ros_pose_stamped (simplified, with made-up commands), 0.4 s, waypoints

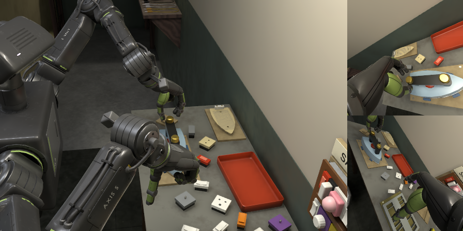R 376 -274 212, 0 1 -100, 82 57 0, 96, tips 15 -12 123, 23 106 124, 6 106 125, -10 40 66, -21 39 60. L 437 115 141, -1 0 -100, -90 -43 1, 37, tips 15 -21 125, 24 -73 126, 6 -73 125, -10 -41 65, -22 -40 59. Base. Camera 271 -856 782, 15 82 -55, 99 -16 3
right_pose: {position: {x: 0.3763, y: -0.2740, z: 0.2124}, orientation: {x: -0.463, y: -0.886, z: -0.002, w: 0.003}}
right_gripper: {position: 0.0960}
right_thumb: {thumb_x: 0.0150, thumb_y: -0.0123, thumb_z: 0.1230}
right_index: {index_x: 0.0232, index_y: 0.1055, index_z: 0.1243}
right_middle: {middle_x: 0.0059, middle_y: 0.1063, middle_z: 0.1253}
right_ring: {ring_x: -0.0097, ring_y: 0.0399, ring_z: 0.0664}
right_little: {little_x: -0.0209, little_y: 0.0387, little_z: 0.0599}
left_pose: {position: {x: 0.4368, y: 0.1149, z: 0.1411}, orientation: {x: 0.846, y: -0.534, z: -0.004, w: 0.004}}
left_gripper: {position: 0.0370}
left_thumb: {thumb_x: 0.0149, thumb_y: -0.0206, thumb_z: 0.1246}
left_index: {index_x: 0.0237, index_y: -0.0727, index_z: 0.1258}
left_middle: {middle_x: 0.0058, middle_y: -0.0726, middle_z: 0.1253}
left_ring: {ring_x: -0.0099, ring_y: -0.0411, ring_z: 0.0647}
left_little: {little_x: -0.0217, little_y: -0.0395, little_z: 0.0588}
base: {forward: 0.0000, left: 0.0000, turn_left: 0.000}

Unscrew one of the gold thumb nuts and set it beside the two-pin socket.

right_pose: {position: {x: 0.3769, y: -0.2740, z: 0.2126}, orientation: {x: -0.460, y: -0.888, z: -0.002, w: 0.002}}
right_thumb: {thumb_x: 0.0149, thumb_y: -0.0120, thumb_z: 0.1231}
right_index: {index_x: 0.0233, index_y: 0.1056, index_z: 0.1243}
right_middle: {middle_x: 0.0055, middle_y: 0.1063, middle_z: 0.1253}
right_ring: {ring_x: -0.0098, ring_y: 0.0399, ring_z: 0.0667}
right_little: {little_x: -0.0212, little_y: 0.0389, little_z: 0.0603}
left_pose: {position: {x: 0.4367, y: 0.1153, z: 0.1410}, orientation: {x: 0.572, y: -0.820, z: -0.003, w: 0.005}}
left_thumb: {thumb_x: 0.0149, thumb_y: -0.0216, thumb_z: 0.1246}
left_index: {index_x: 0.0236, index_y: -0.0730, index_z: 0.1256}
left_middle: {middle_x: 0.0057, middle_y: -0.0726, middle_z: 0.1253}
left_ring: {ring_x: -0.0099, ring_y: -0.0401, ring_z: 0.0657}
left_little: {little_x: -0.0214, little_y: -0.0395, little_z: 0.0584}
base: {forward: -0.0002, left: -0.0002, turn_left: 0.000}
